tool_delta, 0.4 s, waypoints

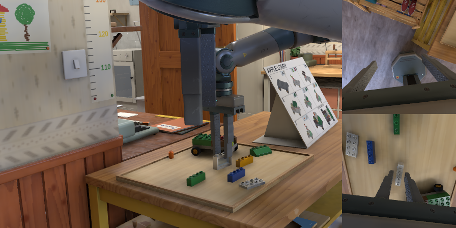R 131 356 1171, 0 100 0, -68 0 73, 32. L 42 122 638, 0 100 0, 24 0 97, 128. Base. Camera 1212, -1 20 98, 100 5 0

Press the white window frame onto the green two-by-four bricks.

R500500520500500500500 L500500500500500500500 B500500500
